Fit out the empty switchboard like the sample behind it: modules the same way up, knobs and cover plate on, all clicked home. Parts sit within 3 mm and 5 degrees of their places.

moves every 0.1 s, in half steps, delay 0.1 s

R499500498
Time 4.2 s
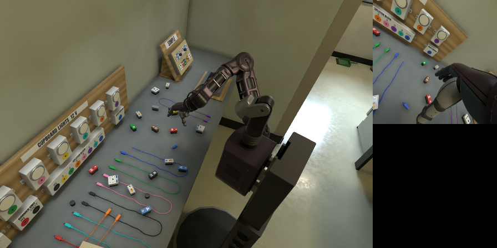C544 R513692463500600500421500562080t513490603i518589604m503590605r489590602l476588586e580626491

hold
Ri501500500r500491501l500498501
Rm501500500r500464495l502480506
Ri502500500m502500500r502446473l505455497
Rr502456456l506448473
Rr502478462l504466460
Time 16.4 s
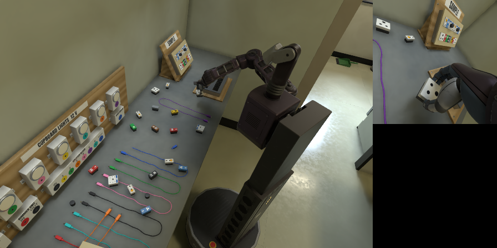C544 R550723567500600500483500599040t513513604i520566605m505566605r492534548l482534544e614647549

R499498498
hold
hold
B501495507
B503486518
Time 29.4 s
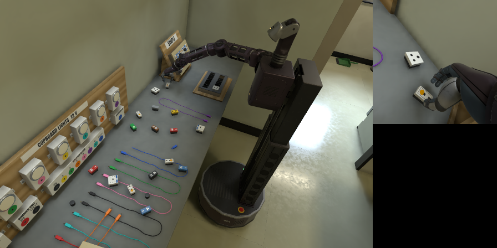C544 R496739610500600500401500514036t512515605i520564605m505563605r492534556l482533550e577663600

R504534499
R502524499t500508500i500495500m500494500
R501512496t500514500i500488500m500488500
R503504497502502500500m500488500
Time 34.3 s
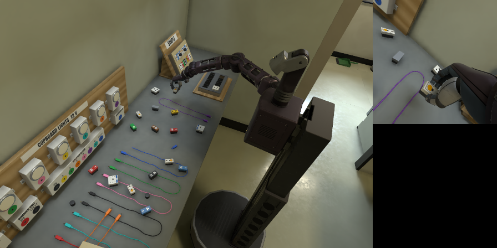C544 R511723569500600500408500539017t513525605i520555605m505555605r491535547l482535543e592652543

hold
hold
hold
R519496507500514500500
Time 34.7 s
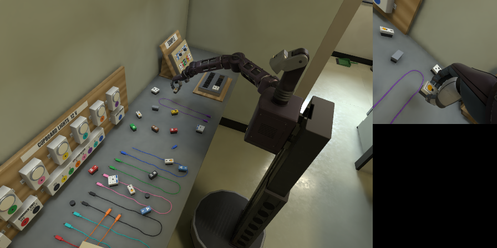C544 R511723569500600500408500539017t513525605i520555605m505555605r491535547l482535543e591652543

R542498524500532500500
R571498546500556500500
R593498559500576500500
R603496568502586500500
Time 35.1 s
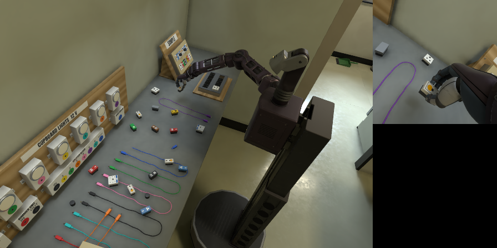C544 R524723578501600500427501569017t513525605i520555605m505555605r491535547l482535543e599648546

R607496571502590500500
R607496571500588500500
R607498571500588500500
R607498571500590500500
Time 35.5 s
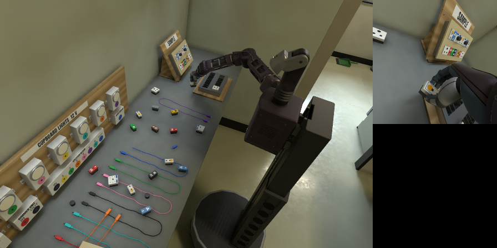C544 R546723593500600500481500598017t513525605i520555605m505555605r491535547l482535543e608648549

R603500568500588500500
R586508555500572498500
R563520540500552498500e497538497
R532524520500528498500
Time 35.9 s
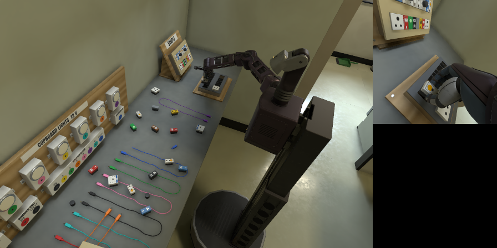C544 R563724605500600500531500595017t513525605i520555605m505555605r491535547l482535543e609652549

R513524505
R500512498500502500500
R501504496
hold
